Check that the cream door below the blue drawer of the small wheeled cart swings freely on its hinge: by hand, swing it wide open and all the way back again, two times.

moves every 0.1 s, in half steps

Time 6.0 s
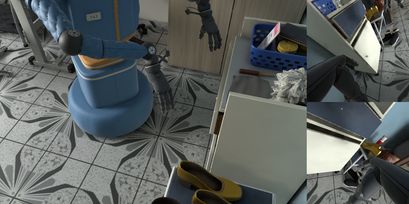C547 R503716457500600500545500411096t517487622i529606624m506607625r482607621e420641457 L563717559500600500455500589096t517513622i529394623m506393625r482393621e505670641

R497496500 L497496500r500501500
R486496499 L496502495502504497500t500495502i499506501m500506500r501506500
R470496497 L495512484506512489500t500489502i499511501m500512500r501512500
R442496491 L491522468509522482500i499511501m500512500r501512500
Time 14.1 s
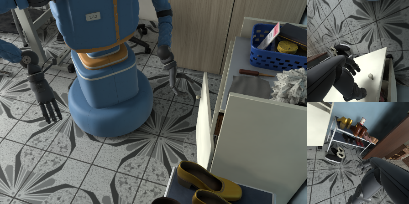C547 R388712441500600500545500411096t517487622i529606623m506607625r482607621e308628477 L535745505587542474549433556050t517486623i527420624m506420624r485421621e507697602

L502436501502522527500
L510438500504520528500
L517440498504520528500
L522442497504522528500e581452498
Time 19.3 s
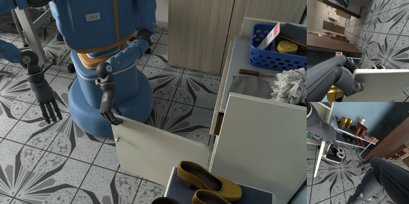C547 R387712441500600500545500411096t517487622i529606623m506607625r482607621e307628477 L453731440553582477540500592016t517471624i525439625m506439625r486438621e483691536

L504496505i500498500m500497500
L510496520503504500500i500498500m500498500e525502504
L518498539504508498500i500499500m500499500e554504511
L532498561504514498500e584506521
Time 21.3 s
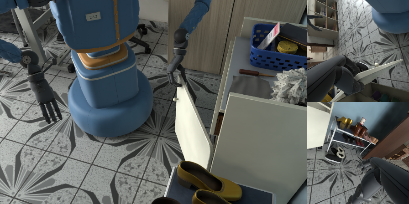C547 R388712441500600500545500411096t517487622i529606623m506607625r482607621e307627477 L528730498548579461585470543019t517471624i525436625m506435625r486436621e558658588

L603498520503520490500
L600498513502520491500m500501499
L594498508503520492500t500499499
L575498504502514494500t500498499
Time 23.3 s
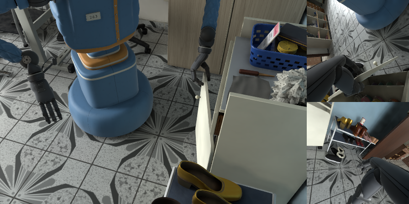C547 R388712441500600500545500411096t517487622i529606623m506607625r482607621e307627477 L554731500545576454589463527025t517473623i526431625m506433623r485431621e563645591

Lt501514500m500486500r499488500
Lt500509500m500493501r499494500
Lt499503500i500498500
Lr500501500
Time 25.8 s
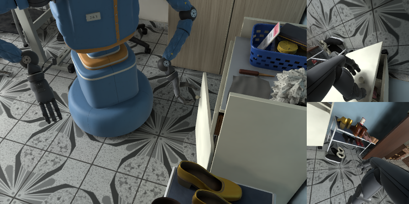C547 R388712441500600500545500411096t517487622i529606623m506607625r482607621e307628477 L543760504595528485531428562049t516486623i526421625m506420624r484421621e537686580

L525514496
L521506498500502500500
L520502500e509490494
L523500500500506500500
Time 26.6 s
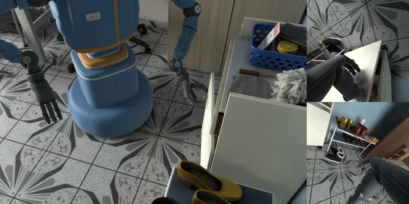C547 R388712441500600500545500411096t517487622i529606623m506607625r482607621e308627477 L557762503593527476536428559049t516486623i526421625m506420624r484421621e542681581

L555496496499516502500
L558496496500516500500
L556498495500516500500
L549498494500514500500
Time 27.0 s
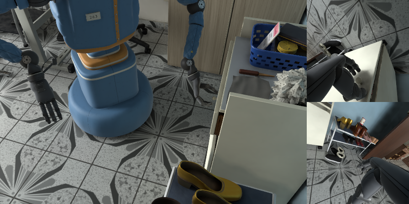C547 R388712441500600500545500411096t517487622i529606623m506607625r482607621e307627477 L570762501590528465543428554049t516486623i526421625m506420624r484421621e547676582

L541496496500512500500
L524498495
L512498497500504500500
L506496499
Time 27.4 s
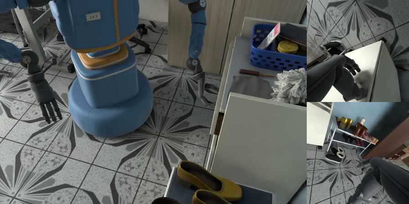C547 R388712441500600500545500411096t517487622i529606623m506607625r482607621e307627477 L574762500588528461546428552049t517486623i526421625m506420624r484421621e548674582

Lt500500501
hold
hold
hold
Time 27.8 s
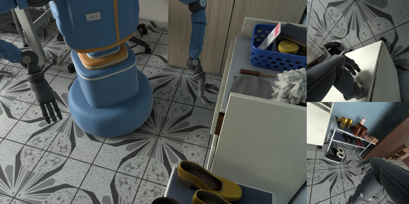C547 R388712441500600500545500411096t517487622i529606623m506607625r482607621e307627477 L574762500588528461546428552049t517485624i526421625m506420624r484421621e548674582

hold
L503496500t500499500i500501500m500501500r500501500
L504496498t500494500i499507500m500506501r501507500
L505496496t500488500i499512500m500512501r501512500
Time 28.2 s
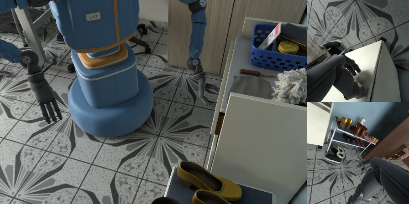C547 R388712441500600500545500411096t517487622i529606623m506607625r482607621e308627477 L574762500588528461546428552042t517483624i526425625m506424625r485425621e548674582

L504498495t499488500i499512500m500512500r501512500
L502498497t499488500i499513500m500513500r501512500
Lt500493500i499506500m500506500r500505500
Li500505500m500506500r500505500
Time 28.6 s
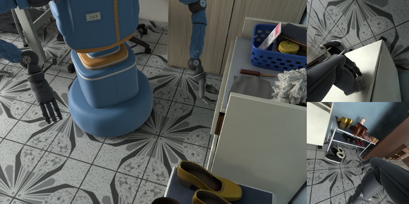C547 R388712441500600500545500411096t517487622i529606623m506607625r482607621e308627477 L575762499588528461546428552016t517470624i525437625m506437625r486437621e548674582

Lt500497499i500503499m500502499r500505500
Lt501489496i499507497m500503498r501507500
hold
Lt501491497i500506498
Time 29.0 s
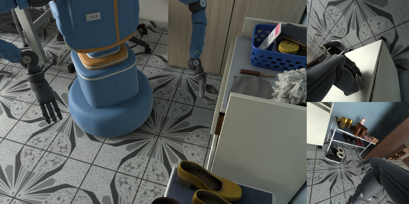C547 R388712441500600500545500411096t517487622i529606623m506607625r482607621e307627477 L575762499588528461546428552012t517467623i525439624m506439624r487444621e548674582

L496498502500498500500t502488496i499508498m500503499
L482498504500494500500t502481493i499513496m500505498
L462498507499490502500t503479492i499514495m500506498
L437498510499484502500t503479492i499514495
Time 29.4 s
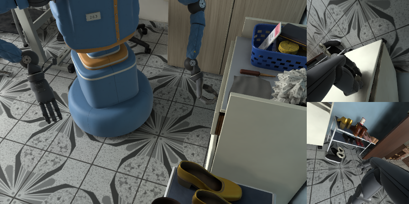C547 R388712441500600500545500411096t517487622i529606623m506607625r482607621e307627477 L570762500590528466543428555009t516465622i525440624m506440624r487444621e547675582

L420498510498480499500t504477491i499515494m500507497e477528490
L411498506498478499500t504476490
L413498502500478500500t504476491i499516494m500508497r500501500
L430498500500482500500t504478492i499515495
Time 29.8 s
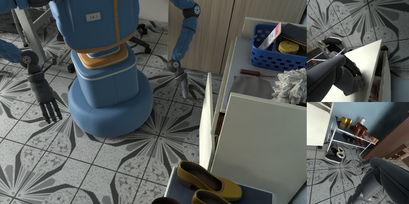C547 R388712441500600500545500411096t517487622i529606623m506607625r482607621e307628477 L552762503594528481534428561009t516465622i525440624m506440624r487445621e541682580

L453498500500488500500t504481493i499514495m500507497
L476498499500494500500t503484495i499512496m500506498
Lt503487496i499510496m500505498
Lt502494499i499506498m500503499
Lt502495499
Lt502495499
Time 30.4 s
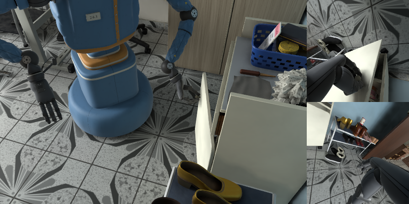C547 R388712441500600500545500411096t517487622i529606623m506607625r482607621e307628477 L547762503595527485531428562012t516467623i525439625m506439624r487445621e538685579

Lt502495499i500505498
Lt501497499i500503499m500501499
Lt500499500i500501500m500501500
Lt500501500i500499500m500499500r500499500
Lt500502500i500499500m500498500r500498500
Lt500502500i500498500m500497500r500497500
Lt500503500i500497500m500497500r500496500
Lt500510500i501491500m500492500r499491500
Lt500517500i501487500m500487500r499486500
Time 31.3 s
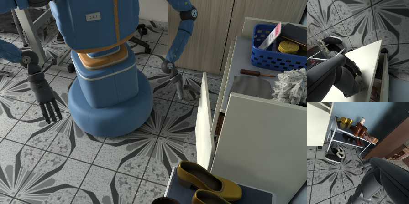C547 R388712441500600500545500411096t517487622i529606623m506607625r482607621e307628477 L547762503595528485531428562025t516474623i525432625m506432624r486437621e538685579

Lt500516500i501486500m500486500r498482500
Lt500509500r499486500
hold
Lr500497500
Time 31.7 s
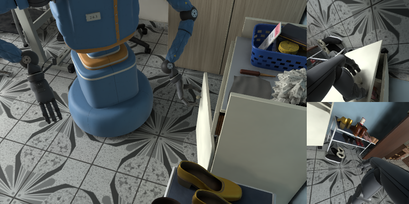C547 R388712441500600500545500411096t517487622i529606623m506607625r482607621e307628477 L547762503595528485531428562049t516486623i527420625m506421624r485421621e538685579

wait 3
L499498502
L497496500
L496496502
L488492503
L474484505
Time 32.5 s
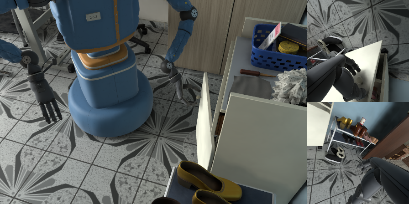C547 R388712441500600500545500411096t517487622i529606623m506607625r482607621e307628477 L546761503595528485531428562049t516486623i527420625m506421624r485421621e537685579

L461466506499502504500
L454444505500508510500
L461430506502514517500
L476428505503518522500e550450520
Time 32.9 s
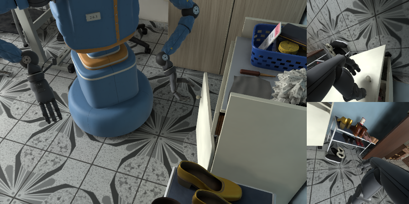C547 R388712441500600500545500411096t517487622i529606623m506607625r482607621e307628477 L537751504591535479540430559049t516486623i527420625m506421624r485421621e541682583

L493430502504520525500
L502436501504520528500
L508438499504520528500
L517440498504522528500
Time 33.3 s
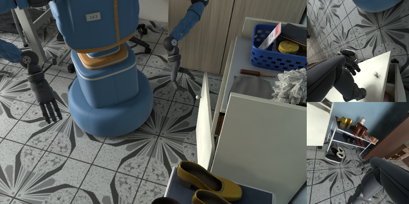C547 R388712441500600500545500411096t517487622i529606623m506607625r482607621e307628477 L536738504578553468562439549049t516486623i527420625m506421624r485421621e553667588

L522442497504522528500
L528442496504522528500
L538448493502520527500
L549456492502518524500e524430508
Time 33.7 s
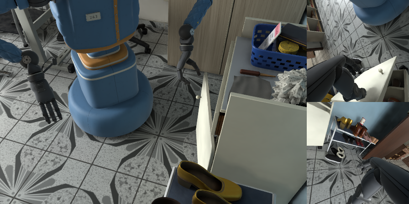C547 R388712441500600500545500411096t517487622i529606623m506607625r482607621e307628477 L541726502559569458581452535049t516486623i527420625m506421624r485421621e561650592

L556464489502514521500
L557490488499510514500
L552522491500506510500
L534536495
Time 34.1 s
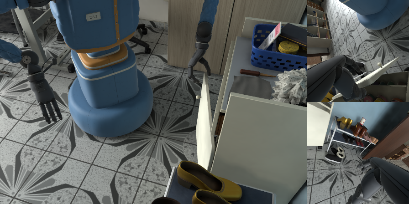C547 R388712441500600500545500411096t517487622i529606623m506607625r482607621e307628477 L552725500546576454589462527049t516486623i527420625m506421624r485421621e563643592

L516534499
L504522501
hold
hold
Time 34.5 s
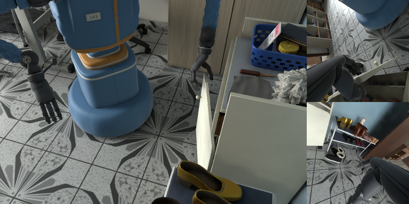C547 R388712441500600500545500411096t517487622i529606623m506607625r482607621e307628477 L554731499546576454589463527049t516486623i527420625m506421624r485421621e563645591

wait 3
L499496502
hold
hold
L482496501499498502500t501497501i500502500m500502500r500502500
L462496501499494502500t501492501i499508500m500508500r501508500
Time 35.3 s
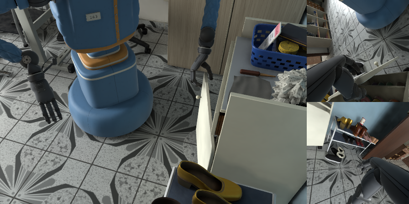C547 R388712441500600500545500411096t517487622i529606623m506607625r482607621e307628477 L553730499546576454589463528049t516486623i526421625m506421624r485421621e563645591

L447496500499490504500t500488500i499512500m500512500r501512500
L437498498498488506500t500501500i499513500m500512500r501512500
L422498494498484506500t500496499i500503499m500501500r500505500
L407498490498480509500t502482496i499509498m500503499r500504500
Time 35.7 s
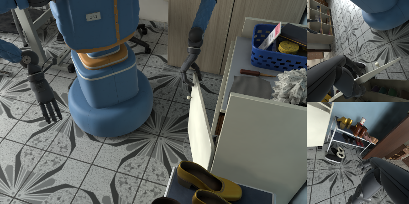C547 R388712441500600500545500411096t517487622i529606623m506607625r482607621e307628477 L539730499547578458587467537031t517480624i525434625m506433625r486434621e561650590

L396496485496478509500t503466490i499515495m500506497
L392496477496478509500t504462484i498520493m500511496
L394498471497478508500t504472487i499517493r501507498
L396498465495478506500t504471487i498520492m500510497r501508497
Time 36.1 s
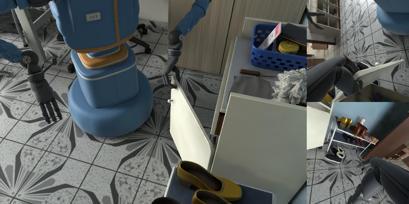C547 R388712441500600500545500411096t517487622i529606623m506607625r482607621e307628477 L516730494548580464582474551012t517464621i525437624m506435623r486435621e555665583

L398496459494478508500t504472487
L400496453494478508500t503475489i498518493r500506498e435574436
L405498446492478507500t503479491i499514495m500506498r500504499
L406498442492478507500t502485495i499510497m500504499r500502500
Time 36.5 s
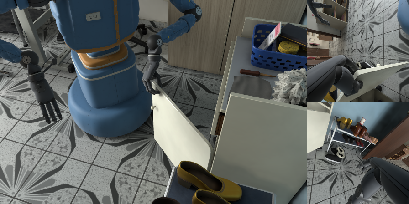C547 R388712441500600500545500411096t517487622i529606623m506607625r482607621e307627477 L494730484549581469573481566011t517465621i525438623m506437623r486437620e540682570

L411496436492478507500t502490497i499507498m500502500
L414496431492478507500t501494499i500505499m500501500
L420498427491478506500t501497500i500504499m500501500
L425498424491478506500t501499500i500502500m500500499r500501500e408518429
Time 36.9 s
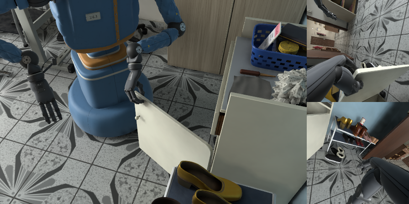C547 R387712441500600500545500411096t517487622i529606623m506607625r482607621e307627477 L474730469550582473561488579013t517466622i525438624m506436624r486437621e518693556

L428496419491480506500t501500500i500501500m500499500
L434496415489480504500i500502500m500501500
L440498413490480503500i500503500e414486428
L446498415490480503500t500498500i500503499m500502500e434466418
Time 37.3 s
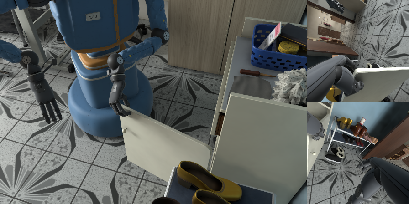C547 R387712441500600500545500411096t517487622i529606623m506607625r482607621e307628477 L459730450552582477547495588014t518468623i525438624m506437624r486437621e498692540

L462496431490486503500t500498500e460458427
L477496450493490502500t500499500i500501499e475464446
L491498476i500501500e489480472
Lt500501500
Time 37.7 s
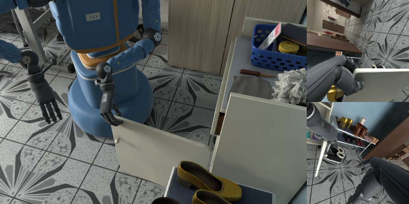C547 R387712441500600500545500411096t517487622i529606623m506607625r482607621e307628477 L453730439553582478539499592014t517468623i525438624m506438624r486438621e491685528

Li500501500
hold
L502498501
Lm500499500
L507496510500502500500e513498500
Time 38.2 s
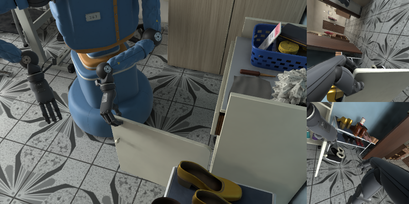C547 R387712441500600500545500411096t517487622i529606623m506607625r482607621e307628477 L453730439553582478539500592015t517469623i525439624m506438624r486438621e491685528

L514496528501506498500i500499500e538498503
L527498550504510498500e561504518
L539498572507516498500t500501500i500498500r500498500e577512538
L549498584510520497500m500499501e586512552
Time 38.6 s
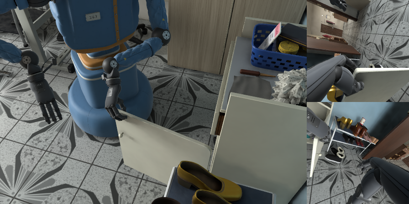C547 R388712441500600500545500411096t517487622i529606623m506607625r482607621e308628477 L459730449552582476546497589016t517469623i525437624m506437624r486437621e504687533

L557498588510520497500e586508562
L564500585508520496500e583504570
L568500583508520496500
L573498580509520494500
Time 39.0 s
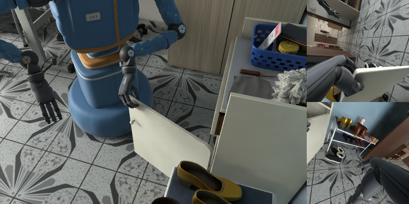C547 R387712441500600500545500411096t517487622i529606623m506607625r482607621e307627477 L472730467550582473560490580018t517470623i525436624m506436625r486436621e523687548

L576498575509520494500
L580500570509522494500
L585500566508522493500
L590498560508520493500e579438562
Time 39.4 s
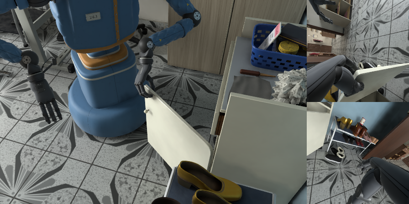C547 R388712441500600500545500411096t517487622i529606623m506607625r482607621e307627477 L490730482549581469571483568018t517470623i525436624m506436625r486436621e542679563

L592498554508520493500e571430558
L594498548506520492500e561428558
L596498545506520492500
L598498539506520492500
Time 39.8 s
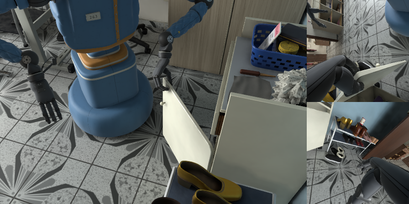C547 R388712441500600500545500411096t517487622i529606623m506607625r482607621e307627477 L511730493549580465580475555018t517470623i525436624m506436625r486436621e556663576

L600498533503520492500
L601498528503520492500
L603498522504520491500
L602498517504520491500m500501499
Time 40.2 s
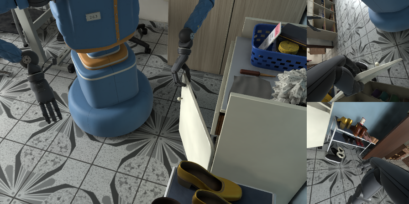C547 R388712441500600500545500411096t517487622i529606623m506607625r482607621e307627477 L533730498548578460586469541018t517470623i525436624m506435625r486436621e563648586

L600500510502520491500
L586498505500518493500t499499500
L563498502502514494500
L537498500501508496500
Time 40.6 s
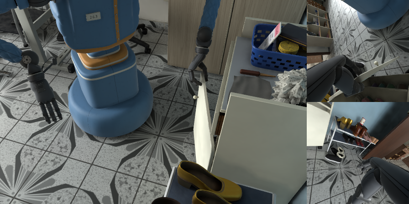C547 R388712441500600500545500411096t517487622i529606623m506607625r482607621e307627477 L552730499546576454589464528020t516472624i525436624m506435624r486435621e565641588

L514498501t500497500r500501500
Lm500502500
Lt501496500
hold
L500498500t501495500
Lt501498500i500497501m500499500r500498500
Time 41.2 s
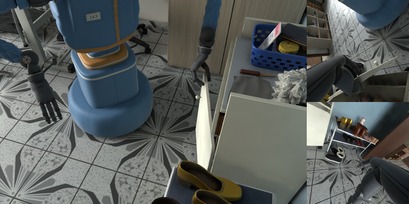C547 R388712441500600500545500411096t517487622i529606623m506607625r482607621e307627477 L554730499546576454589463527021t516473624i525436624m506435625r486435621e565640588

L499498502t501505499i501491500m500493499r499491499
Lt501512499i501486500m500487499r499489499
Lt501515499i501488500m500485500r499486500
L499496502t500510500m500491500r499492500
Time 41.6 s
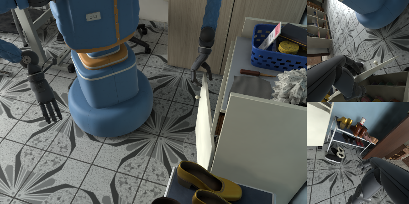C547 R388712441500600500545500411096t517487622i529606623m506607625r482607621e307627477 L554730499546576454589463527047t518484623i526422625m506421624r485422621e565640588

Lt499504500m500497500
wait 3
L499496502
L498492503
L494476501
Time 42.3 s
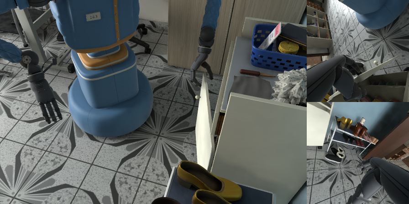C547 R388712441500600500545500411096t517487622i529606623m506607625r482607621e307627477 L554730500546576454589463527050t517486624i526421625m506420624r484420621e565640588

L487462500501500498500
L464464508502496494500
L440476513500492490500
L440502513498488483500
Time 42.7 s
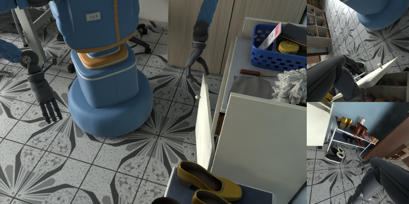C547 R388712441500600500545500411096t517487622i529606623m506607625r482607621e307627477 L547723501550574456586459530050t517486624i526421625m506420624r484420620e565639590

L448528509496484479500
L457542508495480476500
L466548505495478474500
L475552504494478471500
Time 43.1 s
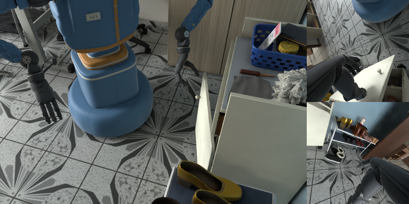C547 R388712441500600500545500411096t517487622i529606623m506607625r482607621e307627477 L538732503569562462572446543050t517486624i526421625m506420624r484420620e561652585

L482556504497478470500
L488558503497478470500
L493562502494478471500
L504566501496478472500
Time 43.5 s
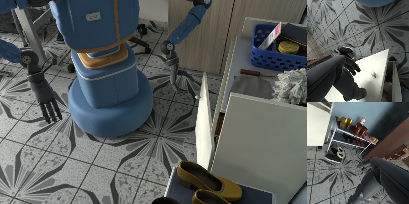C547 R388712441500600500545500411096t517487622i529606623m506607625r482607621e307627477 L536744504586544474550434556050t517486624i526421625m506420624r484420620e552669578

L518572499498480473500
L527568498497484478500
L534552498498490486500
L537534498
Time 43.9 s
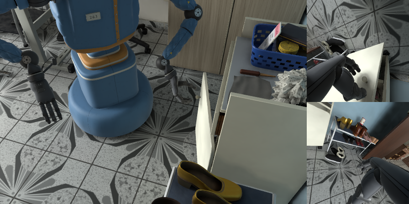C547 R388712441500600500545500411096t517487622i529606623m506607625r482607621e307627477 L541758503595528485531429563050t517486624i526421625m506420624r484420620e542680572

L531520498501500498500
L524510498
L520504497
L520502500499504502500
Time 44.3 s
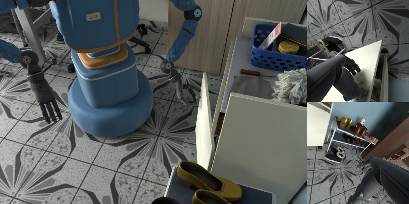C547 R388712441500600500545500411096t517487622i529606623m506607625r482607621e307627477 L547762503595527485531428562050t517486624i526421625m506420624r484420620e542680572

L524498501499506502500
L532498501500508500500
L540498500500510500500
L549498502500514500500
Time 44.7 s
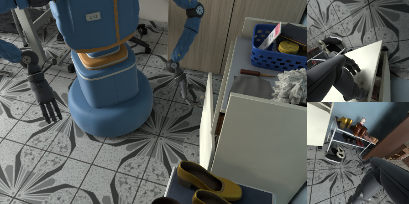C547 R388712441500600500545500411096t517487622i529606623m506607625r482607621e307627477 L554762502594528480534428560050t516486624i526421625m506420624r484420620e545677574

L553498500500516500500e524474505
L557498498500516500500
L559496494500516500500
L554498495500514500500
